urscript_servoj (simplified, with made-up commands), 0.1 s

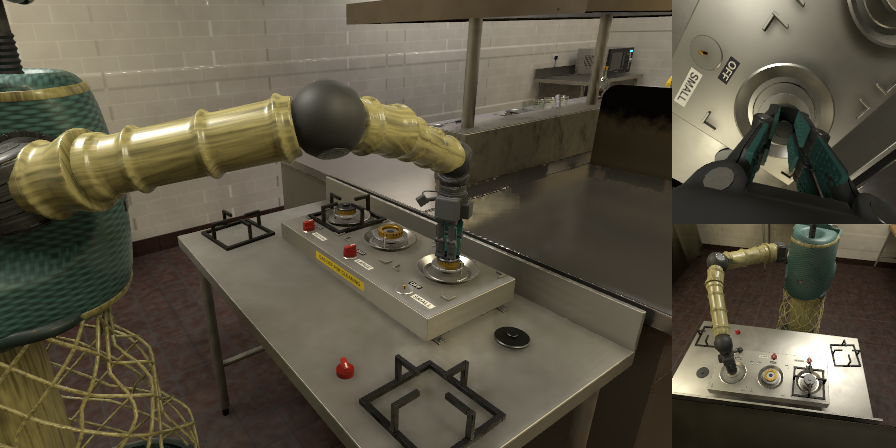R joints 105 25 55 70 -66 -69 -91, 929 -178 962, 0 0 -100, 80 60 0, 21. Torso joints 706. Base. Camera 326 -1075 1475, 30 87 -38, 94 -33 -3
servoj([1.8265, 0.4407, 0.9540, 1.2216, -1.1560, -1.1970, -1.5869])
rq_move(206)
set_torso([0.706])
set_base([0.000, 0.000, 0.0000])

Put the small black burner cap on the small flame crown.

servoj([1.8258, 0.4409, 0.9539, 1.2221, -1.1557, -1.1962, -1.5867])
rq_move(163)
set_base([0.000, 0.000, -0.0004])
